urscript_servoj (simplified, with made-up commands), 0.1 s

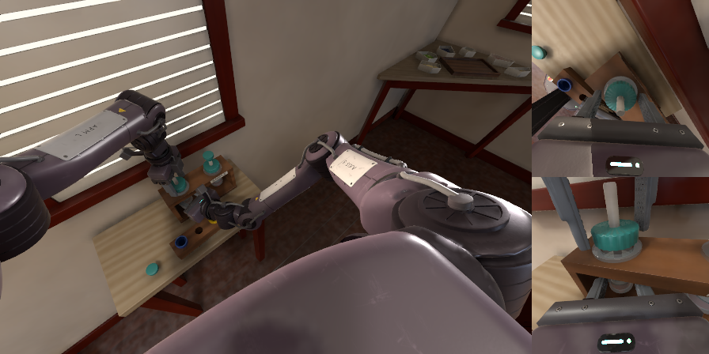R joints 60 25 -121 81 39 -32 -104, 594 -1 72, 85 42 -31, 44 -90 0, 44. L joints 91 -7 -114 41 -74 18 15, 598 0 153, 0 0 -100, 82 -57 0, 67. Torso joints 804. Base. Camera 120 -41 706, 50 -32 -80, -53 -85 0
right: servoj([1.0434, 0.4414, -2.1122, 1.4093, 0.6779, -0.5554, -1.8096])
right: rq_move(152)
left: servoj([1.5887, -0.1188, -1.9837, 0.7187, -1.2974, 0.3216, 0.2679])
left: rq_move(99)
set_torso([0.804])
set_base([0.000, 0.000, 0.0000])

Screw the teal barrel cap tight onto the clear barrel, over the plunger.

right: servoj([1.0405, 0.4385, -2.1125, 1.4032, 0.6809, -0.5531, -1.8081])
right: rq_move(160)
left: servoj([1.5800, -0.1202, -1.9709, 0.7072, -1.3060, 0.3079, 0.7132])
set_base([0.000, 0.000, -0.0001])
